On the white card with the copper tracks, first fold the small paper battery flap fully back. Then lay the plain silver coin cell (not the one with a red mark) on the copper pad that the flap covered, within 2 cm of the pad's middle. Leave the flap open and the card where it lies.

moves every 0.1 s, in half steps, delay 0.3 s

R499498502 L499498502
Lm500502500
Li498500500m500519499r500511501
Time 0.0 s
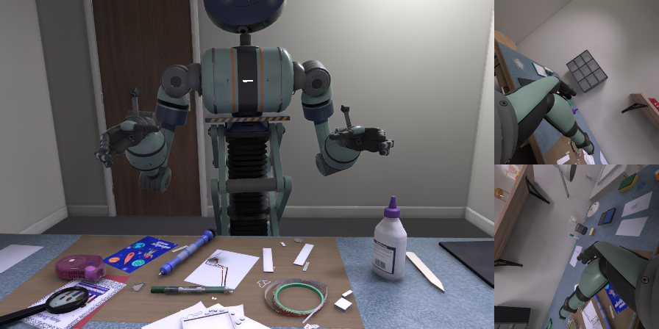C513 R439527428562502422425532442096t515488623i521606624m504606625r487607622e420576541 L566531448436497423423500564096t515512623i521394624m504394625r487393622e582573574

Li496500500m500544485r500542494
Li495500500m502555462r502563467
Lm502541456r503551448
Li498500500m502518469r503524456
Lr501504478
Lm500501494r500501493
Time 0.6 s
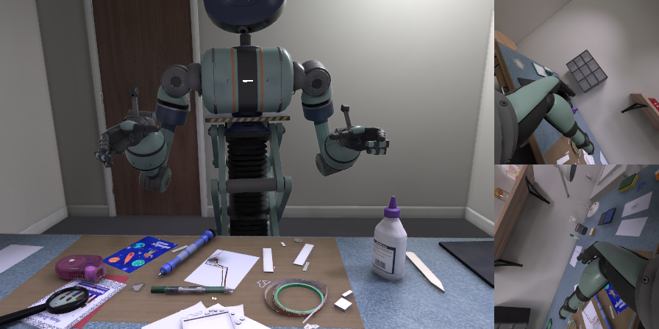C513 R439526428562502422425532442096t515488623i521606624m504606625r487607622e420576540 L566531448436497423423500564081t515512623i517394624m504439610r488437614e582573574

Li499500500m500500495r500499495
R502500501499500502500 L496500499501502498500t500497501i500504501
R507504498501500504500 L488504492499504496500t500493501i500507501
R515508493501498511500 L474508478499508491500t500490501i500508501
R523514487501498517500 L458514462501512485500t500494500i500507500
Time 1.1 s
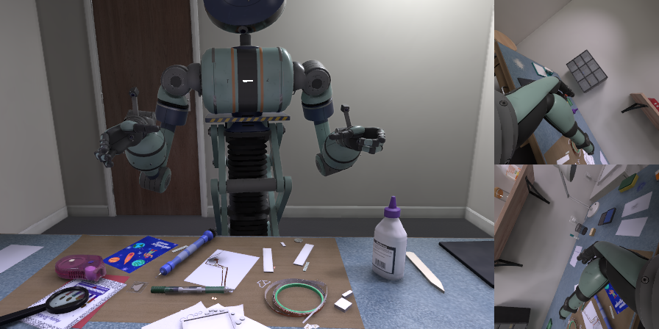C513 R439526428562502422425532442096t515488623i521606624m504606625r487607622e420576540 L566531448436497423423500564072t515512623i515395624m506456576r490460568e582573574

R531522479500498523500 L442520446501516479500t500495500
R538526475500496530500 L432524439501520477500t500491501i500511501m500500499r500500499
R543530472501496534500 L429526436502522475500t500498500i499500500m501500500r500501500
R543532472501496534500 L429528436501524473500i500498500m501500500
R543534472502496532500 L428530433501524473500m500500501r500500501
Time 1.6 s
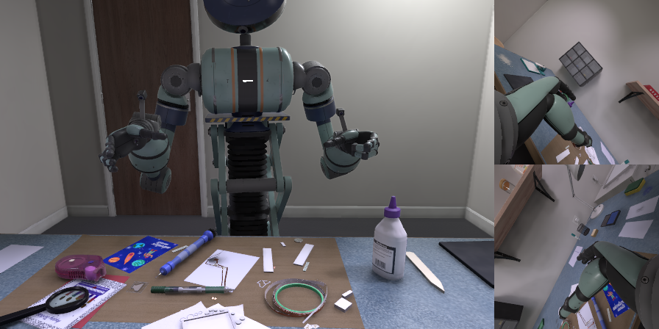C513 R444530425562511423423523441096t515488623i521606624m504606625r487607622e421576538 L556534440429504429430508571056t515502624i515406625m506456574r490459566e585574564

R541536474502496532500e503496465 L430530434500522475500
R541536474501496534500 L427532435500522475500
R538538475501494534500 L427534435503522473500
R540538476500494532500 L429534436503522473500
R540540476502496532500 L429534436500522475500
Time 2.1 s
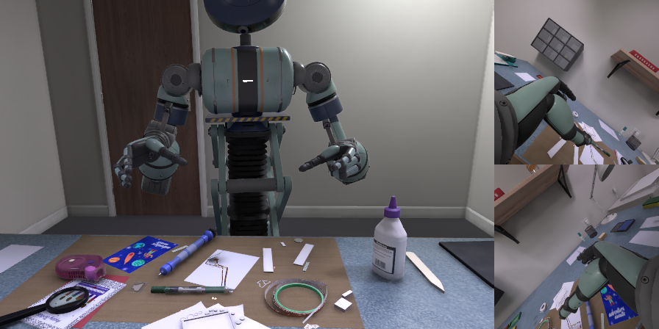C513 R455540417559531425422500438096t515488623i521606624m504606625r487607622e423576532 L537543423419522445449522583054t515500624i515406625m506456575r490460566e593572540

R540540476502496532500 L430536438500522475500e503446387
R537540477501496534500 L428538437502522475500e497436385
R537542477499496534500 L429540436503522473500e484430385
R537542479500496532500 L428540437503522473500e471424387
R534538482500496530500 L435538444501520477500e465420393
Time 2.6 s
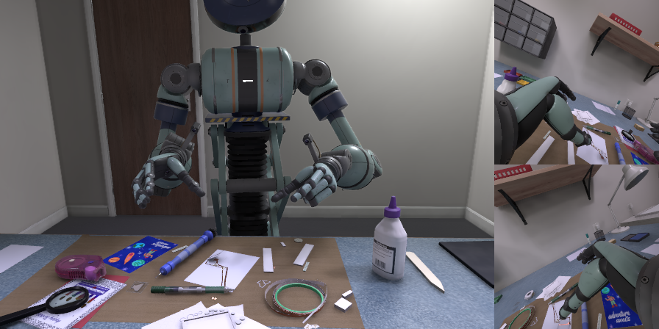C513 R466552410550549428428477434096t515488623i521606624m504606625r487607622e426575526 L516554406417542463474531592054t515500624i515406625m506456575r490460566e595562514

R529532484502496526500 L441532450501518479500
R521524488502498520500 L455524466499514483500
R513516494500498513500 L469512481499510489500
R507508498 L482506496502504494500
R502502501499500502500
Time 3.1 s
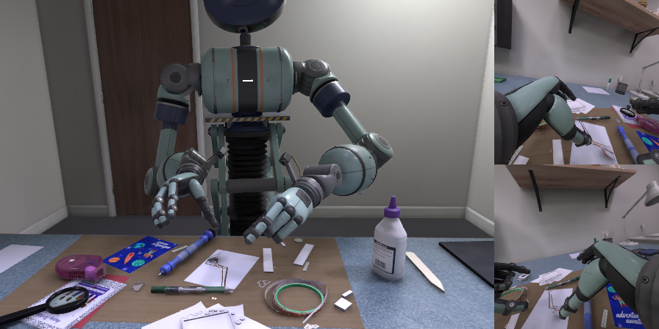C513 R474563404536562430440458432096t515488623i521606624m504606625r487607622e430575521 L498566391422560479500532595054t515500624i515406625m506456575r490460566e589545488

hold
L495498509
L495498509500502500500
hold
hold
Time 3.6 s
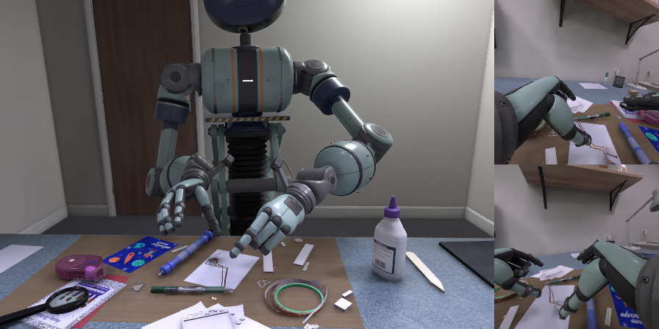C513 R476566402533564431443454431096t515488623i521606624m504606625r487607622e431574520 L495569387425564483506532595054t515500624i515406625m506456575r490460566e586539482

R501496504 L495498509500500500500
hold
hold
L497498509
hold
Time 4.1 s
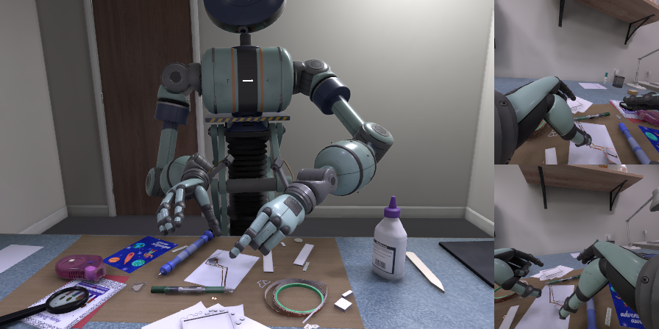C513 R476566403533564431443455431096t515488623i521606624m504606625r487607622e431574520 L495569387425564483506532594054t515500624i515406625m506456575r490460566e586538482

R499500502 L494502511
R503512497 L488516517
R505526491e507498486 L482528521
R505532491e507498486 L480526521
R504528495e506498489 L480516516
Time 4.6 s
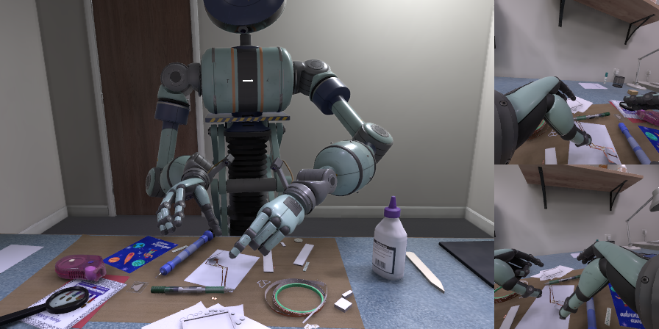C513 R476566403533564431443455431096t515488623i521606624m504606625r487607622e431574520 L494569387425564483506532594054t515500624i515406625m506456575r490460566e586538482

R504518501e502496488 L480510514
R501512503e496494486 L480506514
L480504516
R499504502 L478500516
L479492512
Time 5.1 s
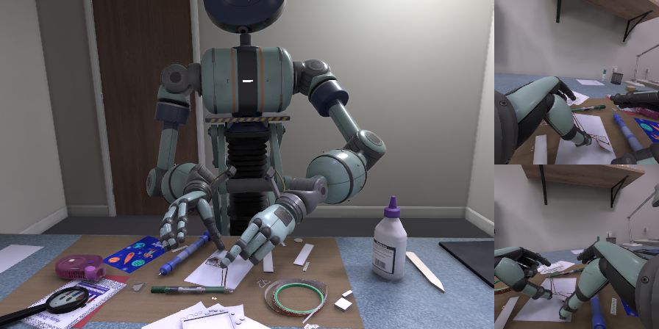C513 R477573401533564431443455431096t515488623i521606624m504606625r487607622e431575520 L490574390425564483506532594054t515500624i515406625m506456575r490460566e582544484

Rt497499499 L483486511
Rt496499499 L485484512
Rt495498499 L483486511
L481488513
Rt495498499 L478490514
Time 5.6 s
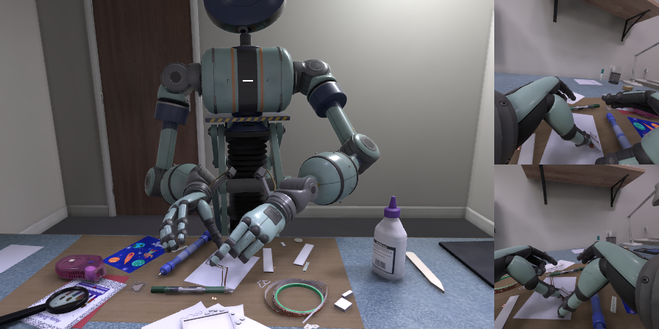C513 R477573401533564431443455431096t518489623i521606624m504606625r487607622e430574519 L486574392425564483506532594054t515500624i515406625m506456575r490460566e579546486

Rt494498499 L478494514
Rt494497499 L480500514
L481502513
Rt493497498 L482500511
L491492508
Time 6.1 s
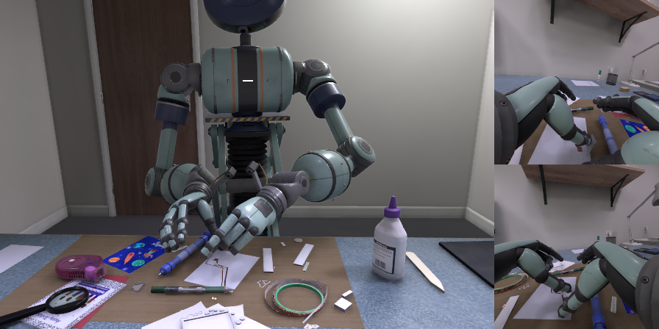C513 R477573401533564431443455431096t517489623i521606624m504606625r487607622e430574519 L482571394425564483506532594054t515500624i515406625m506456575r490460566e576548486

R499500502 L501480504
R499492502 L508472501
R499486502 L511472499
Rt496498499 L508482501
Rt503500501
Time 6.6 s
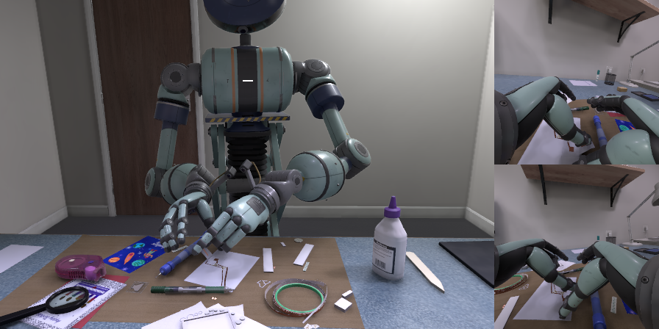C513 R477573401533564431443455431096t515488623i521606624m504606625r487607622e430574519 L479570395425564483506532594054t515500624i515406625m506456575r490460566e574550487

R499496504500500500500t505501501
hold
R499498502
Rt501501500
hold
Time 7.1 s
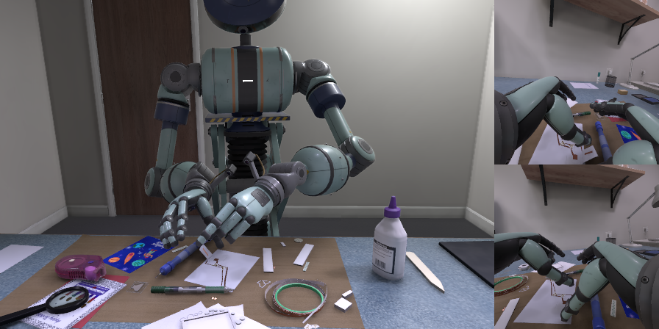C513 R477571401533564431443455431096t513487622i521606624m504606625r487607622e430574519 L481566394425564483506532594054t515500624i515406625m506456575r490460566e576548486

L497498508
L497498509
hold
hold
hold
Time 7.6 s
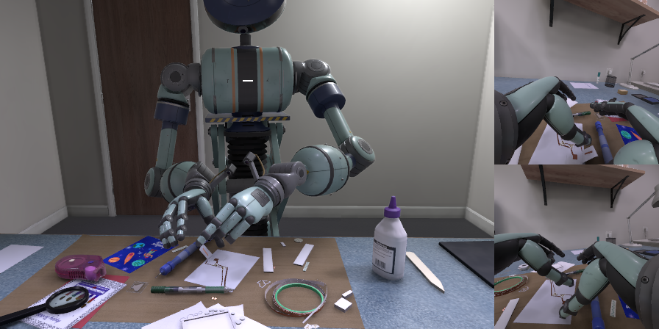C513 R477571401533564431443455431096t515488623i521606624m504606625r487607622e430574519 L481566394425564483506532594054t515500624i515406625m506456575r490460566e576548486

hold
hold
hold
hold
hold
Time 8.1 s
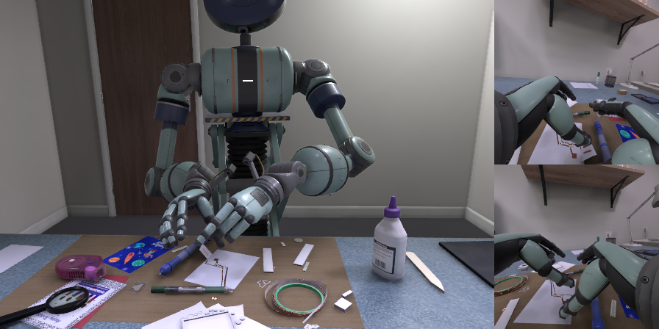C513 R477571401533564431443455431096t515488623i521606624m504606625r487607622e430574519 L480566395425564483506532594054t515500624i515406625m506456575r490460566e576548486

hold
hold
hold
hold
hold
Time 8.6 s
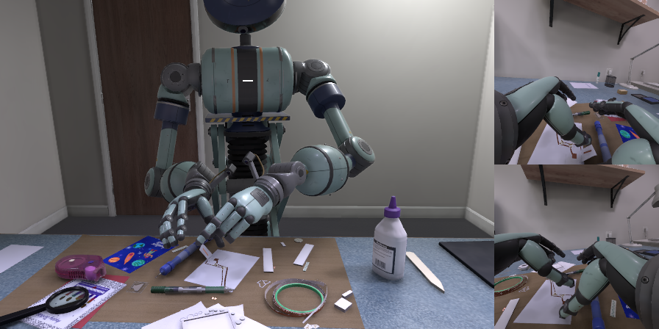C513 R477571401533564431443455431096t515488623i521606624m504606625r487607622e430574519 L480566395425564483506532594054t515500624i515406625m506456575r490460566e576548486

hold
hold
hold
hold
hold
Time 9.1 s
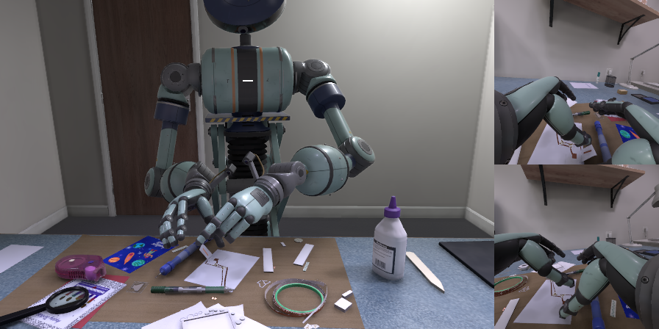C513 R477571401533564431443455431096t515488623i521606624m504606625r487607622e430574519 L481566395425564483506532594054t515500624i515406625m506456575r490460566e576548486

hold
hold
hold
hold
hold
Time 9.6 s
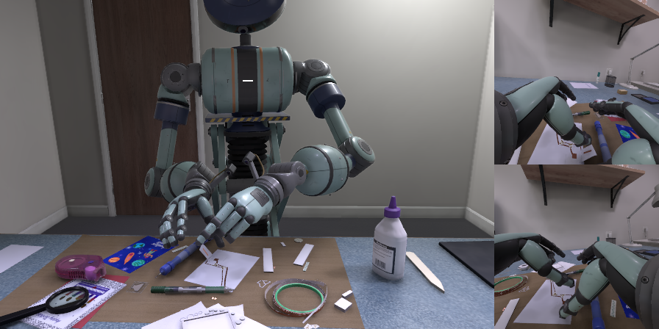C513 R477571401533564431443455431096t515488623i521606624m504606625r487607622e430574519 L481566395425564483506532594054t515500624i515406625m506456575r490460566e576548486

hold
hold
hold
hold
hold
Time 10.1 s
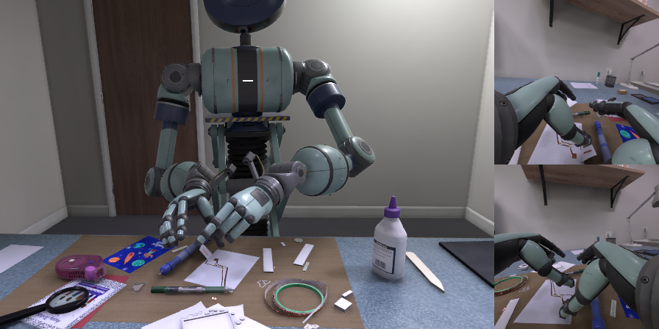C513 R477571401533564431443455431096t515488623i521606624m504606625r487607622e430574519 L481566395425564483506532594054t515500624i515406625m506456575r490460566e576548486

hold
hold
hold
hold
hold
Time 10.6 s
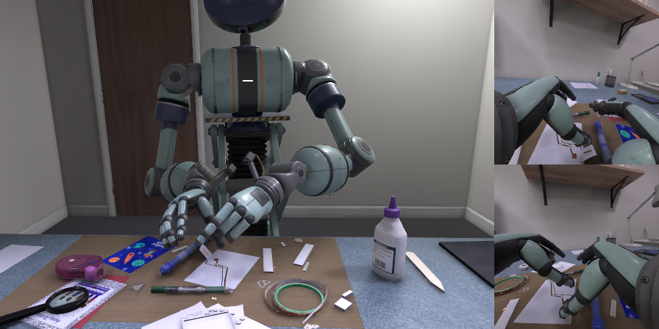C513 R477571401533564431443455431096t515488623i521606624m504606625r487607622e430574519 L481566395425564483506532594054t515500624i515406625m506456575r490460566e576548486

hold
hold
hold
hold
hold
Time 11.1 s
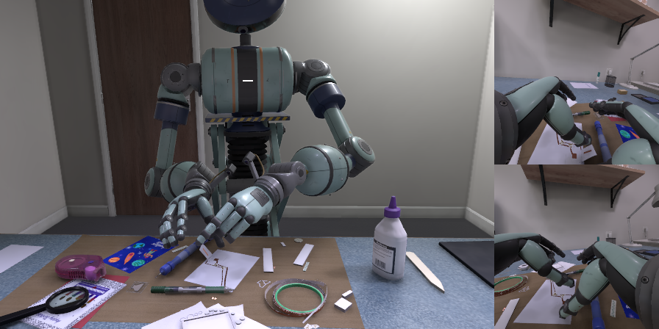C513 R477571401533564431443455431096t515488623i521606624m504606625r487607622e430574519 L481566395425564483506532594054t515500624i515406625m506456575r490460566e576548486

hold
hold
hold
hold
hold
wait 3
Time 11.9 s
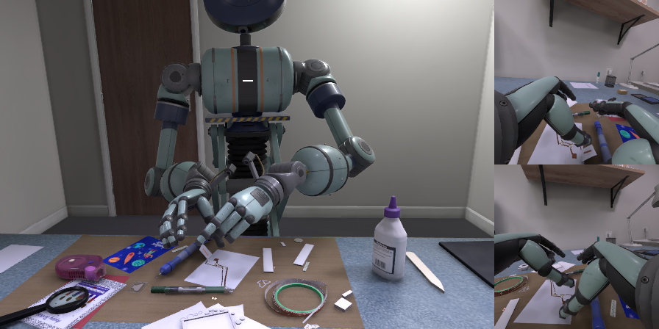C513 R477571401533564431443455431096t515488623i521606624m504606625r487607622e430574519 L481566395425564483506532594054t515500624i515406625m506456575r490460566e576548486

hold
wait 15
R497492503 L503498510499502496500t500496500i500504500
R492484506 L511496512499506491500t500494496i500507495
R482470511 L524490517498510487500t500490490i500510490
R471460516 L535488522498514480500t500489484i500510485
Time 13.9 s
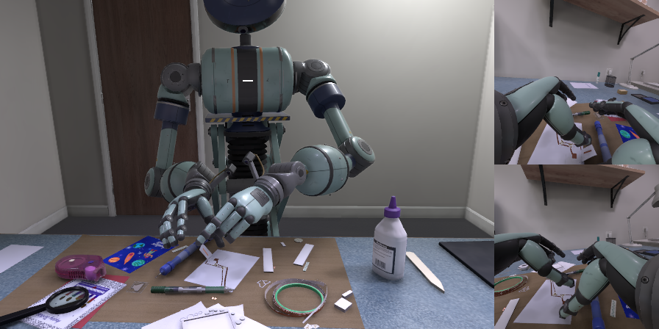C513 R477571401533564431443455431096t515488623i521606624m504606625r487607622e430574519 L481566395425564483506532594054t515500624i515406625m506456575r490460566e576548486

R461450521e462488487 L545488530498518474500t501490486i501509487
R453444526 L548488533498522470500t501491491i501509492
R443440529 L549490536498522470500t501490497i501509497e555422476
R438446532 L549492536498522470500i500504499e546428482
R434452532 L552496535498522468500t500494498i501505498m500500498r500500499
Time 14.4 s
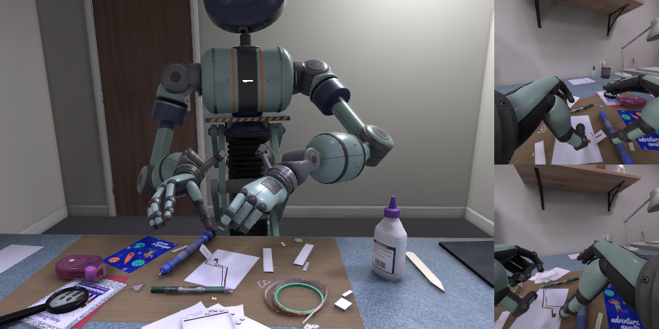C513 R470562404533564431443455431096t515488623i521606624m504606625r487607622e424573519 L490565400436576489523532592030t516485608i516423609m506456575r490460566e587540484

R431456534 L550498534498522468500t499503500i500501500m500500499r499500500
R429460535e436470514 L547502535498522470500t500501500i500504501r499500500
R428466537 L545508534498522470500t500500501i500502501m500500501r500500501
R426468536 L545512534498522470500t501496500r501500500
R426472536 L545516534498522468500t500495499i501505498m500501500
